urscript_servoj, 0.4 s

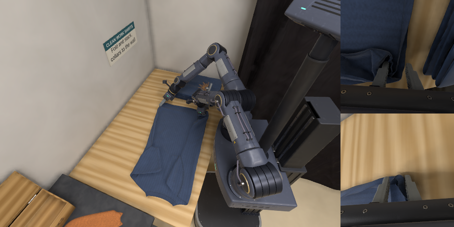R joints 68 56 33 87 4 15 -44, 519 -478 25, 61 20 -76, -22 -89 -41, 30. L joints -74 95 -15 51 39 48 32, 203 -409 25, -25 -28 -93, -22 -91 34, 33. Torso joints 581. Base. Camera 328 483 980, 9 -67 -74, -100 -9 -5
servoj([1.1860, 0.9712, 0.5679, 1.5168, 0.0664, 0.2542, -0.7699]) # right
rq_move(186) # right
servoj([-1.2986, 1.6593, -0.2609, 0.8858, 0.6822, 0.8417, 0.5532]) # left
rq_move(178) # left
set_torso([0.581])
set_base([0.000, 0.000, 0.0000])

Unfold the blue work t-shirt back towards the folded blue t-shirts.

servoj([1.1864, 0.9667, 0.5680, 1.5167, 0.0672, 0.2584, -0.7685]) # right
servoj([-1.2965, 1.6417, -0.2624, 0.9003, 0.6785, 0.8479, 0.5515]) # left
rq_move(177) # left
set_base([0.000, 0.000, 0.0006])
